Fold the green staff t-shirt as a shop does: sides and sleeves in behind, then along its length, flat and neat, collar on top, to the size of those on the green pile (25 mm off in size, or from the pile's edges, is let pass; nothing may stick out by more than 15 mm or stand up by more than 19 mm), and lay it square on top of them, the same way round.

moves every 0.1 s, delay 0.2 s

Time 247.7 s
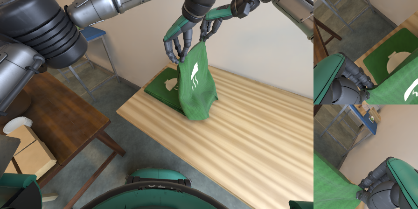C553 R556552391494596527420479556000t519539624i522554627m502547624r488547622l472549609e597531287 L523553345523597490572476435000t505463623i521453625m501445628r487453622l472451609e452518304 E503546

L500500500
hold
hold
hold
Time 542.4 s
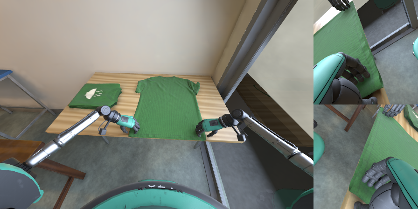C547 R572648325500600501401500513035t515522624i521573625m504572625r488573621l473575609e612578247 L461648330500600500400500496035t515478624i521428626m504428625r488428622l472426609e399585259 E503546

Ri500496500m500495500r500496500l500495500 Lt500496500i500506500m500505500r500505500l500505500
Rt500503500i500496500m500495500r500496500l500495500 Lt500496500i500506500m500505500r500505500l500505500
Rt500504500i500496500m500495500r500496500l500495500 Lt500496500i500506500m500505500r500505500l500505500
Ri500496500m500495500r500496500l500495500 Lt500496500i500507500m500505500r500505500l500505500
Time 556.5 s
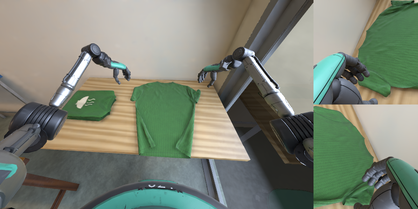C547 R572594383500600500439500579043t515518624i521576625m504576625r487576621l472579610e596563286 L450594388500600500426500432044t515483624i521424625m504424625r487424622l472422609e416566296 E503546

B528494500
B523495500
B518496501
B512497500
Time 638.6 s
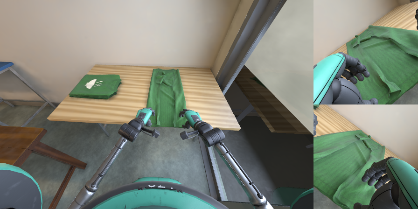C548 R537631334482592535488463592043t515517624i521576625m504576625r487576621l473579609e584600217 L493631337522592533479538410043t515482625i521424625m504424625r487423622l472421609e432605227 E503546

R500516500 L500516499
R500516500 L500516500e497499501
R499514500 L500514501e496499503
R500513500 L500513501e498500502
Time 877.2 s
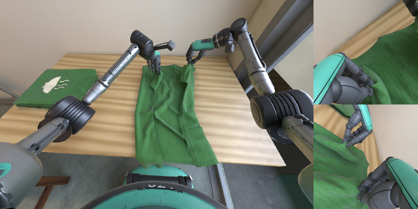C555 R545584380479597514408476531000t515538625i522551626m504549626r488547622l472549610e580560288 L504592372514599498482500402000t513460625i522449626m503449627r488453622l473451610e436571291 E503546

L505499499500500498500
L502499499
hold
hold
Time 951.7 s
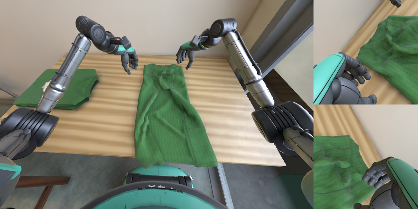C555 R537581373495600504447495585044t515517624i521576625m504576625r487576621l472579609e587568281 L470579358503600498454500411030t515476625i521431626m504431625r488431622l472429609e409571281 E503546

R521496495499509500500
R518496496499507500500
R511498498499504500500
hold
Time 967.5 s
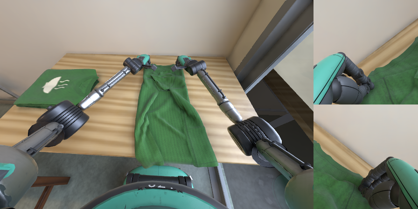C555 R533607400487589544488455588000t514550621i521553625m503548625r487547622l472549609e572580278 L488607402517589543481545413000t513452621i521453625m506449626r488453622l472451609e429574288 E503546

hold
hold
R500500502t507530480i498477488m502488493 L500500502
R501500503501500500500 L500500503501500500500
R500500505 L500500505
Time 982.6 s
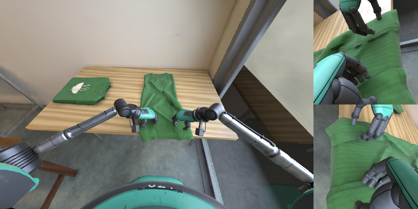C549 R532632324500600500415500553035t514522625i521571625m504572625r487573622l473575609e606583248 L491633326500600500410500456036t514478624i521428625m504428625r488427622l473426609e401581267 E503546

R500505499 L501504499
hold
L500500500
hold
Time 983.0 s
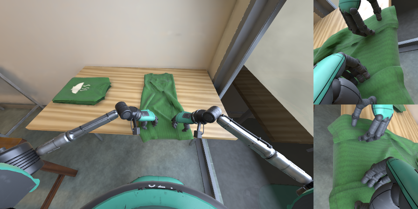C549 R532635324500600500415500553035t514522625i521571625m504572625r487573622l473575609e606584247 L491636326500600500410500456036t514478624i521428625m504428625r488427622l473426609e401582266 E503546

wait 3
Rt501503500i500497500m500497500r500497500l500497500 Lt501498500i500502500m500503500r500503500l500503500
Rt501505500i500495500m500495500r500495500l500495500 Lt501496500i500504500m500505500r500505500l500505500
Rt500505500i500495500m500495500r500495500l500495500 Li500504500l500505500
Rt500505500i500494500m500495500r500495500l500495500 Lt500497500i500504500m500505500r500505500l500505500
Rt500505500i500494500m500495500r500495500l500495500 Lt500497500i500504500m500505500r500505500l500505500
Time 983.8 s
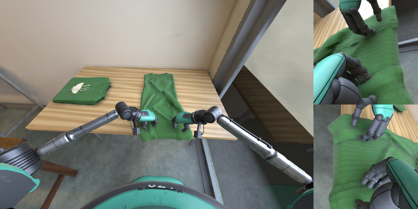C549 R532635324500600500415500553027t515526625i521567626m504568625r487568622l473571609e606584247 L491636326500600500410500456029t515475624i521431625m504432625r488431622l473430609e401582266 E503546

Rt500505500i500494500m500495500r500495500l500495500 Lt500497500i500504500m500505500r500505500l500505500
Rt500505500i500494500m500495500r500495500l500496500 Lt500497500i500504500m500505500r500505500l500504500
Rt500505500i500494500m500495500r500495500l500496500 Lt500497500i500504500m500505500r500505500l500504500
Rt500505500i500494500m500495500r500495500l500496500 Lt500496500i500504500m500505500r500505500l500504500
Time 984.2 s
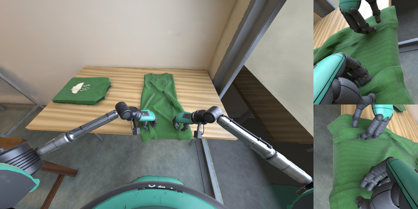C549 R532635324500600500415500553015t515531625i521560626m504562625r487562622l473565609e606584247 L491636326500600500410500456021t515472624i521436625m504437625r488437622l473436609e401582266 E503546

Rt500505500i500494500m500494500r500495500l500496500 Lt500496500i500504500m500505500r500505500l500504500
Rt500505500i500493500m500494500r500495500l500496500 Lt500496500i500504500m500505500r500505500l500504500
Rt500505500i500493499m500494500r500495500l500496500 Lt500496500i500505500m500505500r500505500l500504500
Rt500506500i500493499m500494500r500494500l500496500 Lt500496500i500505500m500505500r500505500l500504500
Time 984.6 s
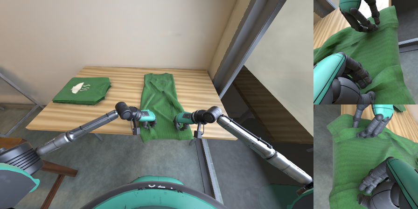C549 R532635324500600500415500553002t515537625i521553626m504556626r487556622l473560609e606584247 L491635326500600500410500456011t515468624i521441625m504443626r488444622l472441609e401582266 E503546

Rt500506500m500494500r500494500l500496500 Lt500495500i500505500m500506500r500505500l500504500
Rt500507499m500494499r500494500l500496500 Lt500495500i500505500m500506500r500505500l500505500
Rt500508499l500495500 Lt500495500i500505500m500506499r500505500l500505500
Rt501508497m500498499l500494500 Lt500494500i500506499l500505500
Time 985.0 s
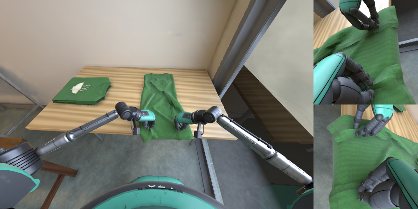C549 R532635324500600500415500553000t515540626i522550625m504549626r487549622l473555609e606584247 L491635326500600500410500456002t515465625i521446626m504449626r488450622l472446609e401582266 E503546

Rt501513495i499493498m501497499 Lt500493499i500506498
Rt502519493i498489496m501495498 Lt500494499i500504499
Lt501488496i499507498m501505498
Lt501483494i499509497m501507497
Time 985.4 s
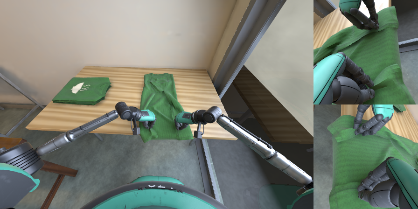C549 R532635324500600500415500553000t515544625i522551626m504548626r487547622l473549609e606584247 L491635326500600500410500456000t515464626i521449626m504450626r488453622l472451609e401582266 E503546

Lt501481493i499511496
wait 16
R499498500 L500498499500501500500
R499495500500499500500 L501496498500502500500
R498492499500498500500 L501493497500502500500
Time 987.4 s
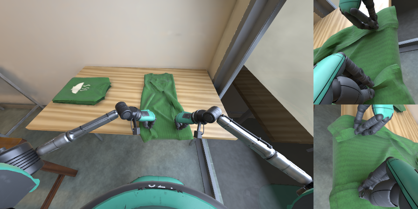C549 R532635324500600500415500553000t514544625i521551626m504547626r487547622l473549609e606584247 L491635326500600500410500456000t515464625i522450626m504451627r488453622l472451609e401582266 E503546

R498491498500498500500 L501492497500502500500
R498491498500498500500 L501490497500502500500
R498490498500498500500 L501490496500502500500
R498490499500497500500 L501490496500503500500
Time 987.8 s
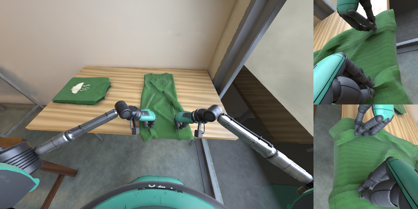C549 R531632324500600500414500551000t514544625i521551626m504548626r487547622l473549609e606583248 L491633325500600500409500459000t515464625i522450626m504452626r488453622l472451609e400581267 E503546

R498491499t501499499i500499499m500503499r500504500l500504500 L501491497
R498492499500498500500 L501492498500502500500
R498494498 L501494498
R499496499500499500500t501506498i500495498m500500499 L501496498499501500500
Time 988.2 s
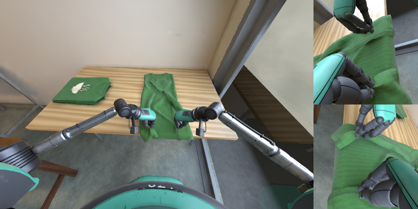C549 R531629323500600500413500549000t515543625i521552626m504549625r487549622l473551609e607582249 L492629323500600501408500462000t515464625i522450626m504452626r488453622l472451609e400580267 E503546

Rt501506499i500496499m500499500
hold
Ri499496499
Rt501503499i499496499
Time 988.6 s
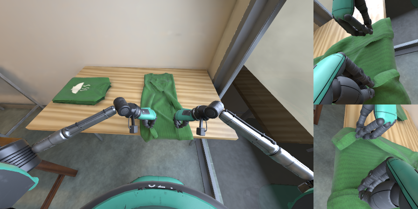C549 R530627323500600500412500547000t515543624i522552626m504550625r487551622l473553609e607582249 L492628323500600500407500463000t515464625i522450626m504452626r488453622l472451609e400580268 E503546

Rt500502499i500497499
hold
Ri500498499
Ri499498499
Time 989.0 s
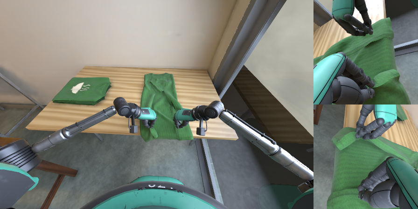C549 R530627323500600500412500548000t515542625i522552626m504550625r487551622l473553609e607582249 L492628323500600500407500463000t515464625i522450626m504452626r488453622l472451609e400580268 E503546

Rt500504499
hold
Ri500497499
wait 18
Rt501501499i500499500m500501500r500501500l499501500
R500500500t500492500i500507501m500509501r500509501l499508501
Rt500482500i500516500m500515500r500517500l499514501
Rt500479500i500520500m500517500r500520500l501515500
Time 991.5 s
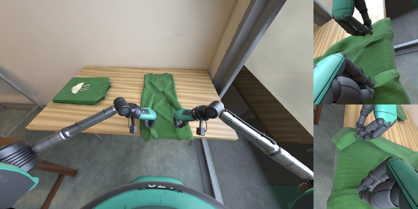C549 R530627323500600500412500548000t515542624i522553626m504552625r487553622l472555609e607582249 L492628323500600500407500463000t515464625i522450626m504452626r488453622l472451609e400580268 E503546

Ri499515499m500514499r500513499l501511500
Rm500510500r500507499l501509499
Rl500507499
hold
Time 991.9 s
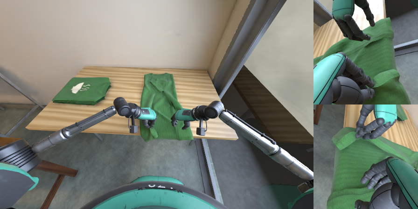C549 R530628323500600500412500548035t515522624i521573626m504571625r487572622l473571610e607582249 L492628323500600500407500463000t515464625i522450626m504452626r488453622l472451609e400580268 E503546

hold
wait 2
R501500500
R501501501
R501502501
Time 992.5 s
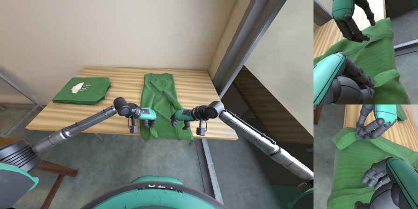C549 R530628323500600500412500547037t515521624i521573626m504573625r487573621l473576609e607582249 L492628323500600500407500463000t515464625i522450626m504452626r488453622l472451609e400580268 E503546

hold
R500502500
R500503500499500499500
R500504501
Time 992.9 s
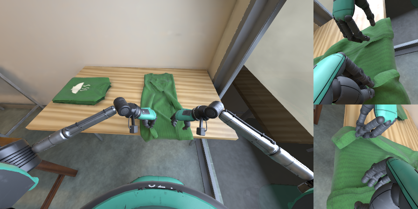C549 R531628323500600500412500548037t515521624i521573626m504573625r487573621l473576609e606582249 L492628323500600500407500463000t515464625i522450626m504452626r488453622l472451609e400580268 E503546

R500503501
R501504501500500499500
R501506501
R501508501499500499500
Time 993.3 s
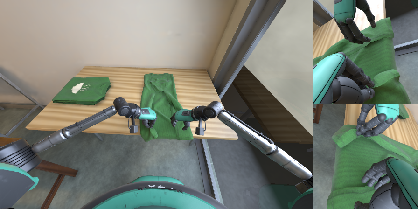C549 R531630324502600499412502548037t515521624i521573626m504573625r487573621l473576609e606582250 L492628323500600500407500463000t515464625i522450626m504452626r488453622l472451609e400580268 E503546

R500508500499500499500
R500508500
R500508501500500498500
R500508501
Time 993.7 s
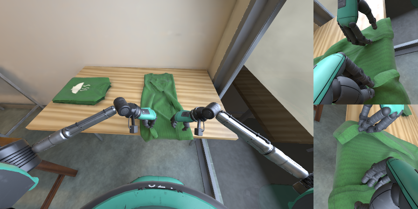C549 R531633324503600498412503548037t515521624i521573626m504573625r487573621l473576609e605583250 L492628323500600500407500463000t515464625i522450626m504452626r488453622l472451609e400580268 E503546

R500505501
hold
hold
R500500499499500500500
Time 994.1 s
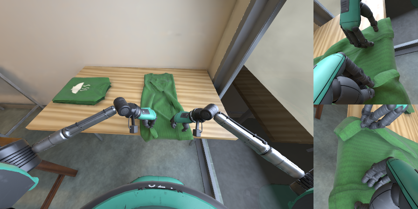C549 R531636324504600498412505547037t515521624i521573626m504573625r487573621l473576609e604584250 L492628323500600500407500463000t515464625i522450626m504452626r488453622l472451609e400580268 E503546

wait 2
R500500500
Rt500506500i500494500m500495500r500496500l500494500
hold
Ri500494500m500495500r500496500
